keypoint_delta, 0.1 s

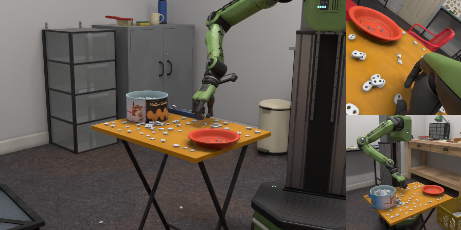R 122 426 1643, -1 100 -9, -58 -8 -81, 14, tips 18 26 106, 17 68 108, 6 43 74, -10 40 66. Base. Camera 444, 0 24 97, 100 -1 0

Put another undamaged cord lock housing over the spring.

R500516500501501500501501500t500500500i500500500m500500500r500500500 B500500500
